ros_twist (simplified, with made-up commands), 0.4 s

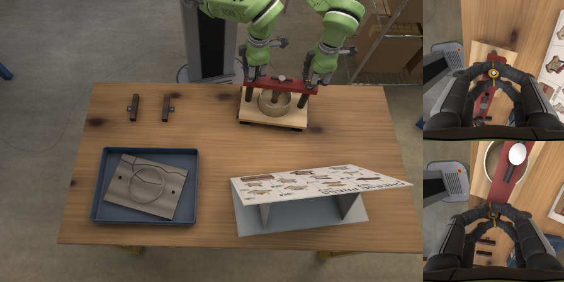R 512 10 1020, -1 0 -100, 100 -2 -1, 0, tips 18 -10 147, 18 3 146, -18 9 146, -18 -4 145. L 581 185 1020, -1 0 -100, 99 -15 -1, 0, tips 18 6 145, 18 -7 146, -18 -5 146, -18 8 146. Base. Camera 1066 -238 1790, -41 8 -91, 22 98 -2

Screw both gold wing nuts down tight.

right_twist: {linear: {x: 0.000, y: 0.000, z: 0.000}, angular: {x: 0.00, y: -0.01, z: -0.42}}
right_gripper: {position: 0.000}
right_thumb: {thumb_x: 0.000, thumb_y: 0.000, thumb_z: 0.000}
right_index: {index_x: 0.000, index_y: 0.004, index_z: 0.004}
right_middle: {middle_x: 0.000, middle_y: 0.000, middle_z: 0.000}
right_ring: {ring_x: 0.000, ring_y: 0.000, ring_z: 0.000}
left_twist: {linear: {x: 0.000, y: 0.000, z: 0.000}, angular: {x: 0.00, y: 0.00, z: 0.00}}
left_gripper: {position: 0.000}
left_thumb: {thumb_x: 0.000, thumb_y: 0.000, thumb_z: 0.000}
left_index: {index_x: 0.000, index_y: 0.000, index_z: 0.000}
left_middle: {middle_x: 0.000, middle_y: 0.000, middle_z: 0.000}
left_ring: {ring_x: 0.000, ring_y: 0.000, ring_z: 0.000}
cmd_vel: {linear: {x: 0.000, y: 0.000}, angular: {z: 0.000}}
